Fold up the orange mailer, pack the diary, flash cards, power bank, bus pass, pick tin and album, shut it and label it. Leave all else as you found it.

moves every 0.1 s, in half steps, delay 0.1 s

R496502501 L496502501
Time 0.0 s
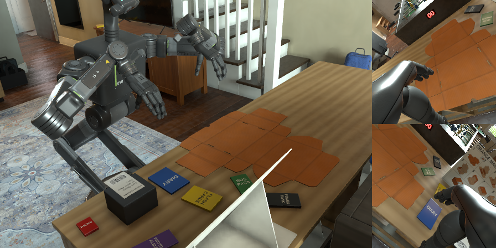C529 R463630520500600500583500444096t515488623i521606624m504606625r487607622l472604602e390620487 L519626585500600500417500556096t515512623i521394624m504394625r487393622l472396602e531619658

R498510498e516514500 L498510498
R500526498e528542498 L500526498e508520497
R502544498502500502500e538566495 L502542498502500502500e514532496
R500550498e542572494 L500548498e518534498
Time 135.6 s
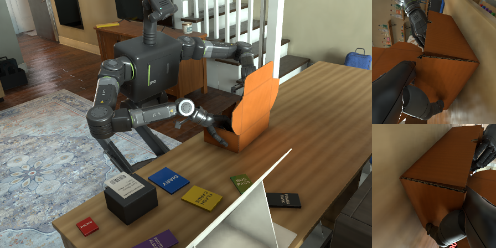C529 R533675531552566446565511575007t514531622i521554623m504552624r487552622l472554609e419640518 L568672578538571441562528573047t516471625i521405625m504412626r487421622l472435610e572639701

L504514501515500506500t499497500r501501500l501502499
L504512499519502504500r501500500
L504512499521502503500t500497500l501502499
L504512499520502501500t500497500
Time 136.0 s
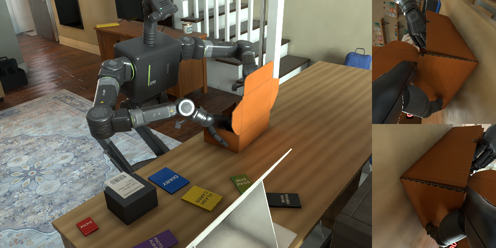C529 R533675531552566446565511575007t514531622i521554624m504552624r487552622l472554609e419640518 L568672579536576446562524575043t515468625i521407625m504413626r487421622l471433609e573638699

L504510499520500501500t500497500l502501500
L502508500518500502500t500497500l502501500
L500506500514500502500t500497500
L500506500512500502500t500497500l501501500
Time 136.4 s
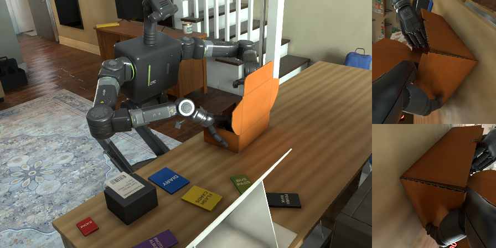C529 R533675531552566446565511575007t514531622i521554624m504552624r487552622l472554609e419640518 L569673579536582456563514576038t515464625i521408625m504413626r488420622l471431609e574636694

L500506500510500501500t500497500
L500506500510500501500t500496500
Lt501496498i500504500m500502499r500496500l501484500
Lt502484493i500511501m500505499
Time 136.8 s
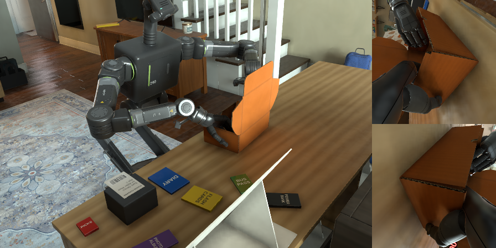C529 R533675531552566446565511575007t514531622i521554624m504552624r487552622l472554609e419640518 L569674579536585461563509577036t515461625i521408625m504413626r488420622l471430609e575635692

L500504500502500500500t503474487i500517500m501509499r500498500
Lt504474486i500516500m501509499r500502500
Lt504475487i500514499m500508499r500504500l500501500
Li499514499m500508499r500504500
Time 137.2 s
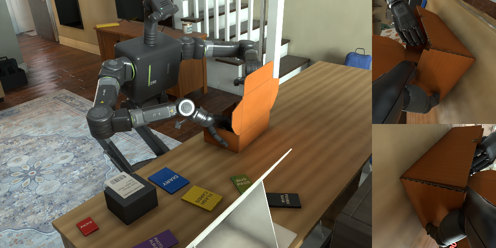C529 R533675531552566446565511575007t514531622i521554624m504552624r487552622l472554609e419640518 L570674579536585462563508577023t514454621i521416626m504418625r488418622l472415609e575635692

L493498495t505478489
Lr500499500
Lr500498500l500501500
L491500495495500495500
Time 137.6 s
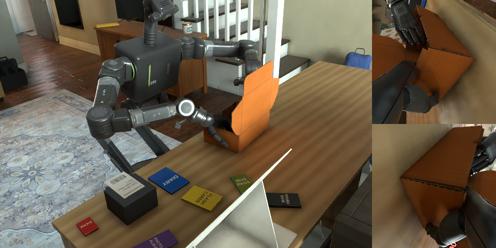C529 R533675531552566446565511576007t514531622i521554623m504552624r487552622l472554609e419640518 L570674579536585462563508577020t514454621i521417626m504419625r488420622l472416610e575635692

L489500495489500479500r500501500
Rt501506499 L489504495486500468500r500503500
L487508496487500461500t505478489i500511499r500502500
L489512495492500467500t504475488i500511499m500505499r500504499l500501500
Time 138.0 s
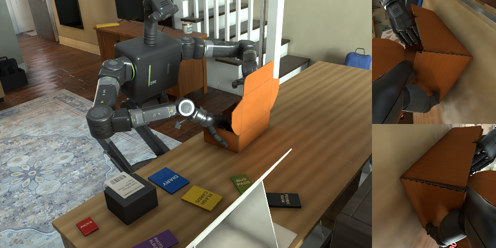C529 R533675531552566446565511575007t514531622i521554623m504552624r487552622l472554609e419640518 L570674579546579458563504577020t516455622i521419626m504421625r488420622l472417610e574636693

Lt503474487i500511498
L494514499499502496500t502471485i499512498m500504499r500504500
L494512499503504508500r500501500
L494508497504504516500r500498501
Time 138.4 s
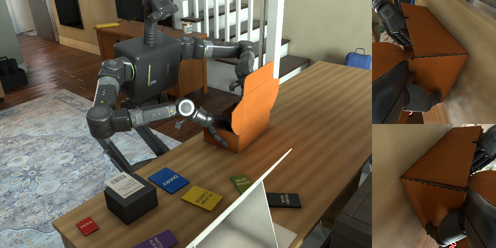C529 R533675531552566446565511575007t515531623i521554623m504552624r487552622l472554609e419640518 L570674579554574459562499578017t517455623i521422625m504424624r488425621l472418610e574636692

L496504497507504519500
L494502497505504520500t504473486
L491502495m500504499
L489502495501502504500r500501500
